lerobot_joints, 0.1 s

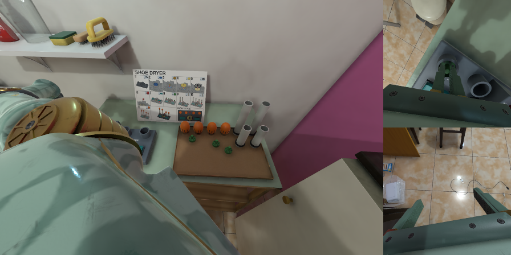R joints -21 -1 53 33 124 22 112, -203 -455 516, -41 -42 -81, -84 51 16, 110. L joints 115 117 -131 35 129 -82 9, -43 803 874, 0 1 -100, 92 -39 0, 11. Torso joints 355. Base. Head 50 49. Camera 110 60 1389, 43 50 -75, 76 -65 0
{"right_j1.pos": -21.5, "right_j2.pos": -0.5, "right_j3.pos": 52.7, "right_j4.pos": 33.5, "right_j5.pos": 123.8, "right_j6.pos": 22.2, "right_j7.pos": 112.4, "right_grip.pos": 100, "left_j1.pos": 114.8, "left_j2.pos": 117.5, "left_j3.pos": -130.8, "left_j4.pos": 35.3, "left_j5.pos": 128.6, "left_j6.pos": -81.6, "left_j7.pos": 8.7, "left_grip.pos": 10, "t1.pos": 354.9, "forward.pos": 0.0, "left.pos": 0.0, "turn_left.pos": 0.0, "pan.pos": 49.7, "tilt.pos": 48.7}

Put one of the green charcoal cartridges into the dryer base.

{"right_j1.pos": -21.4, "right_j2.pos": -0.5, "right_j3.pos": 52.7, "right_j4.pos": 33.4, "right_j5.pos": 123.7, "right_j6.pos": 22.2, "right_j7.pos": 112.5, "right_grip.pos": 100, "left_j1.pos": 119.7, "left_j2.pos": 117.7, "left_j3.pos": -130.3, "left_j4.pos": 33.0, "left_j5.pos": 124.4, "left_j6.pos": -83.3, "left_j7.pos": 8.7, "left_grip.pos": 0, "t1.pos": 355.1, "forward.pos": 0.1, "left.pos": 0.0, "turn_left.pos": 0.0, "pan.pos": 49.7, "tilt.pos": 48.8}
